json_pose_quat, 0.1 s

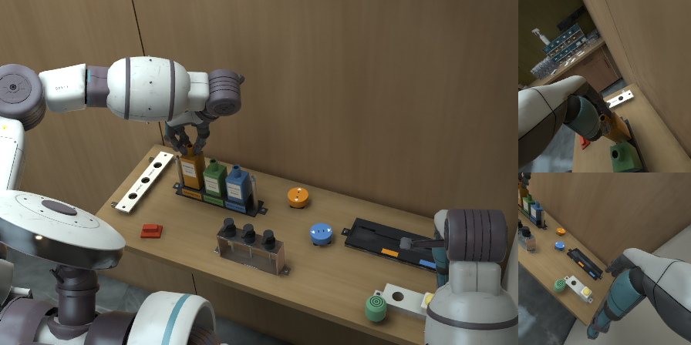R 358 -645 281, 1 0 -100, 100 0 1, 119, tips 21 -14 152, 30 130 154, 6 130 155. L 753 -26 166, 4 4 -100, -15 -99 -4, 10, tips 21 -42 153, 33 -72 155, 9 -73 154. Camera -487 -535 1301, 70 19 -68, 20 -98 -7
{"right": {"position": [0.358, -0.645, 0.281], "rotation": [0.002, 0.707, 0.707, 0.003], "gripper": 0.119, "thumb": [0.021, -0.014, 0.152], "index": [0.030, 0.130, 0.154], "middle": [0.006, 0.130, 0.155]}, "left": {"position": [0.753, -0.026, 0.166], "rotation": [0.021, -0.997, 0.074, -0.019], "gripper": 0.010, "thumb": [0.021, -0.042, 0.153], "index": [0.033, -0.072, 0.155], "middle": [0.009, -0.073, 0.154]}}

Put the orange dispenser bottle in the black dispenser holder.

{"right": {"position": [0.357, -0.645, 0.281]}, "left": {"position": [0.752, -0.026, 0.154], "rotation": [0.020, -0.997, 0.074, -0.019], "gripper": 0.000, "thumb": [0.023, -0.056, 0.149], "index": [0.032, -0.065, 0.153], "middle": [0.009, -0.067, 0.152]}}
